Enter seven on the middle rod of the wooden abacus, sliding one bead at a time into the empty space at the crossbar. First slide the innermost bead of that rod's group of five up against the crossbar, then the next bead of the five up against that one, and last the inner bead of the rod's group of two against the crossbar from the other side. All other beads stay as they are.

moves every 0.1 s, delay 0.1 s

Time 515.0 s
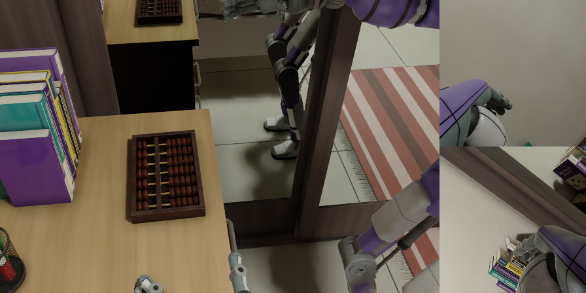C544 R518606460450502414414505551096t515488623i521606624m504606625r487607622e636617478 L493618322457489590586526544096t515512623i521394624m504394625r487393622e604612286

hold
Rt507504501i500503499m500501500
Rt537527501i501509496m500509499r500504499
Rt557557487i503525486m500522495r499513495
Rt548580466i505530479m500538483r497528485
Rt508585454i504526478m500534480r496530480
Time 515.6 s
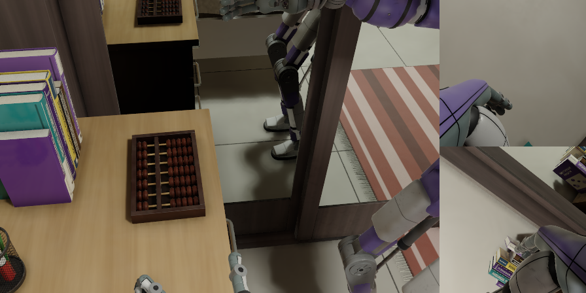C544 R518606460450502414414505551080t566528618i523623616m504624622r487617618e636617478 L493618322457489590586526544096t515512623i521394624m504394625r487393622e604612286

Rt485558465i503515485m501520484
Rt480528484i501505495m501508492r498509492
Ri501503497m500501499
Rt496497506i501494506m500470520r500488510
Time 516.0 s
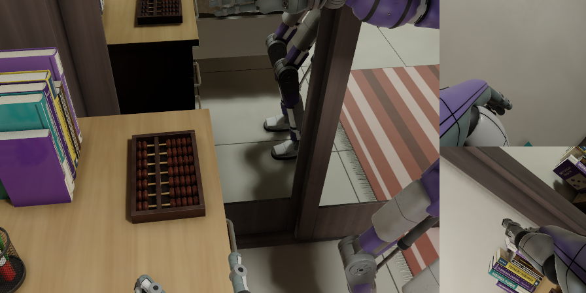C544 R518606460450502414414505551031t561600576i526639602m505652603r483643600e636617478 L492618322457489590586526544096t515512623i521394624m504394625r487393622e604612286

Rt491489513i502483513m500415517r503443522
Rt483483516i502476517m501395473r506403495
Rt476483511i502486509m501428443r506414452
Rt483490504i501488506m501476449r502458440
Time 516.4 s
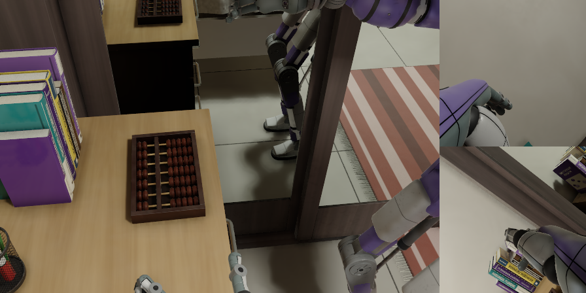C544 R518606460450502414414505551000t546587592i529620617m505548601r489558610e636617478 L492618322457489590586526544096t515512623i521394624m504394625r487393622e604612286

Rt491495501i500492503
Rt499497501m500501493
Rm500501497r500501497
R498504495501501497500t500498500
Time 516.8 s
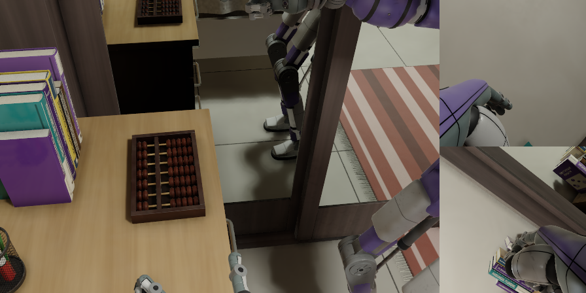C544 R518606460450502414414505551000t533579594i529610621m506540565r490537560e636617478 L492618322457489590586526544096t515512623i521394624m504394625r487393622e604612286

R494509486502503493500t500499500
R492514477503504491500t499499500e497496509
R491518473504505490500e491519481
R489521472504506489500e486532464
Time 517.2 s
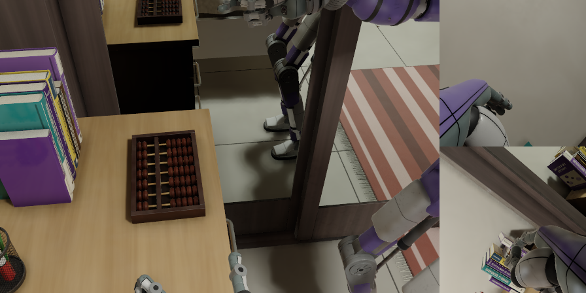C544 R515610454447510416417512554000t533578594i529610621m506541564r490538559e635617478 L492618322457489590586526544096t515512623i521394624m504394625r487393622e604612286

R487526469504508487500e482534455
R486531467505509485500e480530457
R485533466505509485500e479523464
R485534466504509486500e478518471
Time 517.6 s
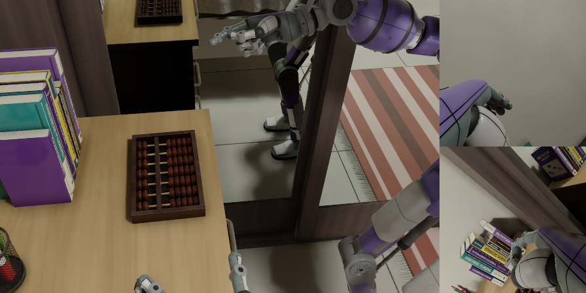C544 R509622440441525423427524564000t533578595i529610621m506541564r490538559e627630461 L492618322457489590586526544096t515512623i521394624m504394625r487393622e604612286

R484535467504509486500e477516474
R484537467504509486500e473515476
R482536468504510486500e469513479
R481537469504510485500e465511483
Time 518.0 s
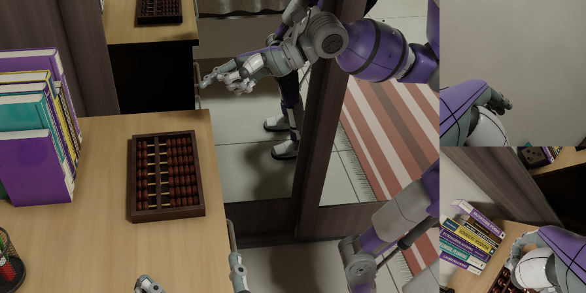C544 R503638426438540432441534573000t533578595i529610621m506541564r490538559e616636451 L492618322457489590586526544096t515512623i521394624m504394625r487393622e604612286

R480534471503511485500e460509486
R480533474503511486500e457508490
R482526480503509488500e460505493
R486517487502507491500e468502496
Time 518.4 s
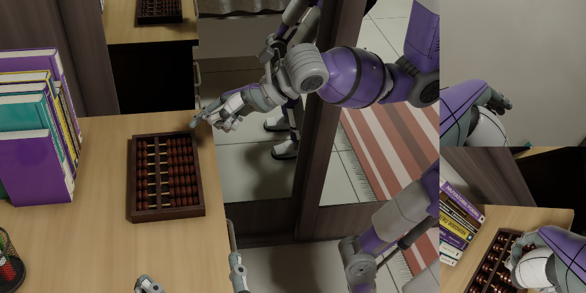C544 R494653415439555444461541582000t533578595i529610621m506541564r490538559e599639446 L492618322457489590586526544096t515512623i521394624m504394625r487393622e604612286

R493508494501504495500e482500499
R498504498
hold
hold
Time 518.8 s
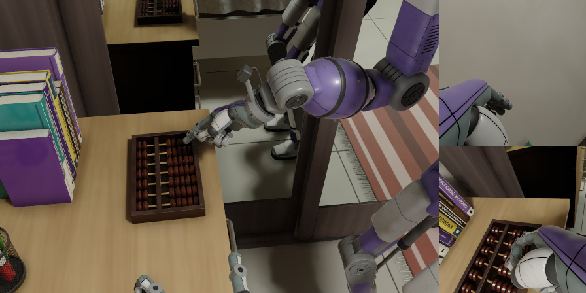C544 R491656412439560447468542585000t533578595i529610621m506541564r490538559e594639446 L493618322457489590586526544096t515512623i521394624m504394625r487393622e604612286

R493503491e490500500
R487507482e480500500
R484510477e474499500
R485510478e475498500
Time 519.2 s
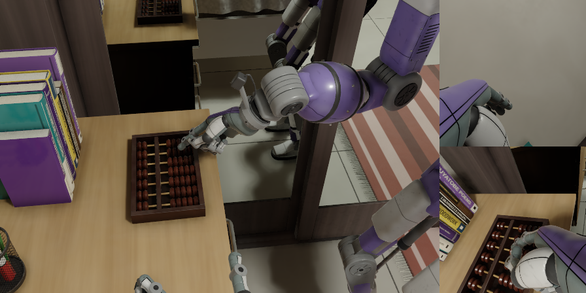C544 R487658406439560447468542585000t533578595i529610621m506541564r490538559e588639446 L492618322457489590586526544096t515512623i521394624m504394625r487393622e604612286

R488508484e481497500
R492508489e487498501
R497506495e492499504
R499504498e494499507
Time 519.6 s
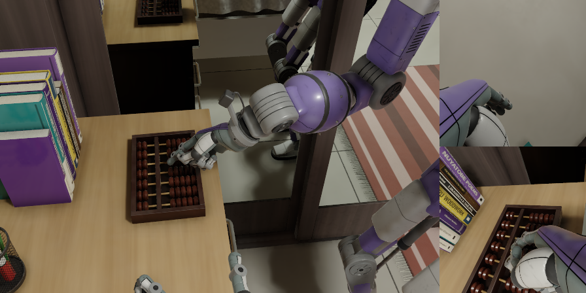C544 R483662401439560447468542585000t533578595i529610621m506541564r490538559e581638447 L492618322457489590586526544096t515512623i521394624m504394625r487393622e604612286

R500505500e495498508
R499508500e496498508
R500507500e496499507
R500504500e496499507
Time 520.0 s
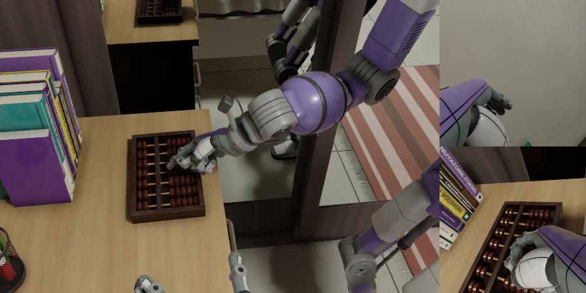C544 R483664401439560447468542585000t533578595i529610621m506541564r490538559e579638450 L492618322457489590586526544096t515512623i521394624m504394625r487393622e604612286

R500502500e497499505
hold
hold
hold
R496501500e495499501
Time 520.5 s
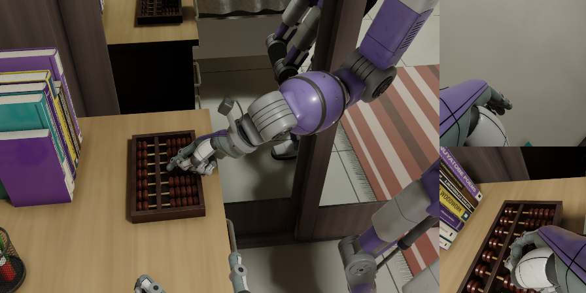C544 R483665401439560447468542585000t533578595i530610621m506541564r490538559e579637451 L493618322457489590586526544096t515512623i521394624m504394625r487393622e604612286

R492500499i498500500e490497503
R490500499e486496504
R490500499e487496503
R493501499i498500501e491498502
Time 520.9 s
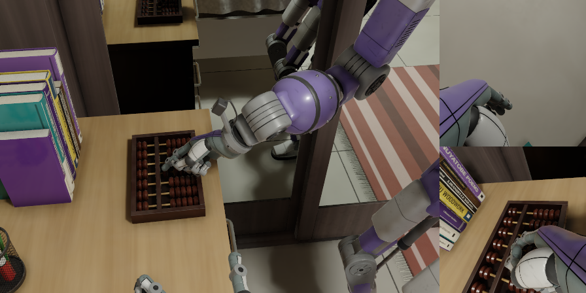C544 R480665401439560447468542585000t533578595i529610621m506541564r490538559e574636452 L492618322457489590586526544096t515512623i521394624m504394625r487393622e604612286

R496500499
R498496500
R500491500i499502499
R509491501i500501499
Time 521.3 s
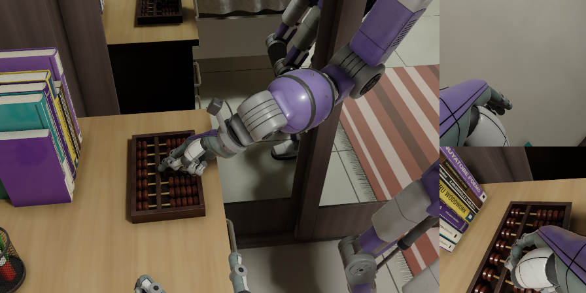C544 R479663401440560447468542585000t533578595i527610622m506541564r490538559e572636452 L492618322457489590586526544096t515512623i521394624m504394625r487393622e604612286

R519495502i501500500
R519499502
R513501502i501499500
R507506501
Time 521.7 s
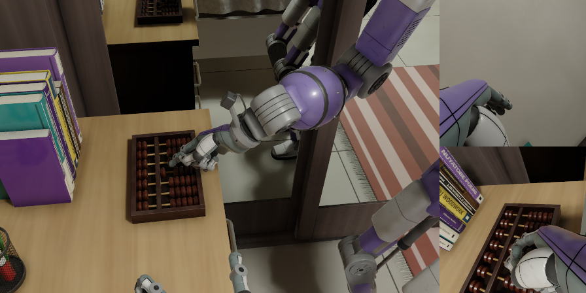C544 R485662401440560447468542585000t533578595i528610622m506541564r490538559e578637454 L493617322457489590586526544096t515512623i521394624m504394625r487393622e604612286

R503510500e502500503
R500508500
R499504500
R496501499
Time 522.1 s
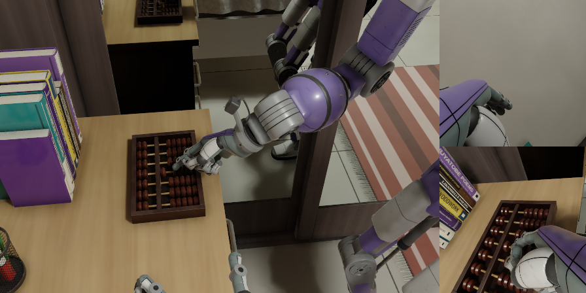C544 R486665401439559447468542585000t533578595i530609621m506541564r490538559e578637455 L493617322457489590586526544096t515512623i521394624m504394625r487393622e604612286

R493501499i499501500
R490500499
R490500499
R493501499
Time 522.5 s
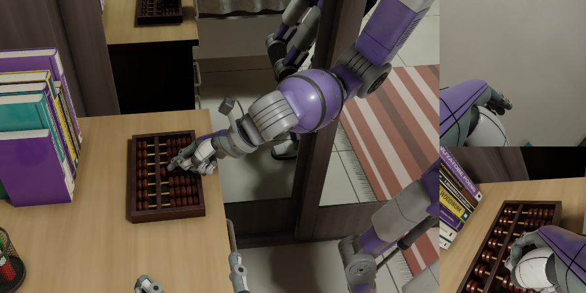C544 R483665401439560447468542585000t533578595i529609622m506541564r490538559e576636453 L492618322457489590586526544096t515512623i521394624m504394625r487393622e604612286

R496500499i498501499
R498495499
R495491499
R483491498i500501500
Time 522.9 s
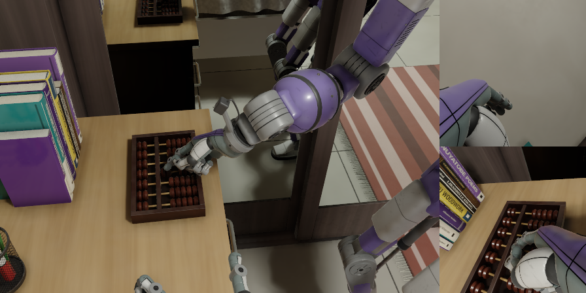C544 R481663401440560447468542585000t533578595i528610621m506541564r490538559e574636453 L492618322457489590586526544096t515512623i521394624m504394625r487393622e604612286

R471495497i501500500e476493492
R472499496
R479502497
R491507499
